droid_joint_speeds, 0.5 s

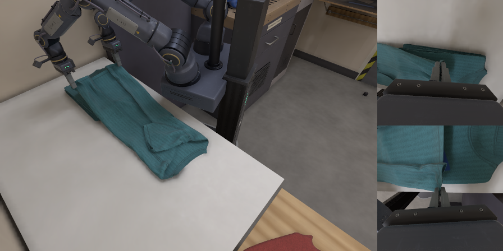R joints -30 70 15 68 -24 64 -19, 440 153 114, -17 4 -98, 94 -28 -18, 4. L joints 11 47 -13 74 -18 62 -116, 512 391 113, -17 5 -98, 94 -28 -18, 3. Torso joints 571. Base. Camera -333 877 756, 30 -59 -75, -89 -45 0

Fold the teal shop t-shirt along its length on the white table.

[-0.07, 0.04, 0.03, -0.04, -0.01, 0.02, -0.02, 1.00, 0.08, -0.10, -0.04, 0.14, 0.00, -0.07, 0.01, 0.99, 0.000, 0.009, 0.011, -0.115]
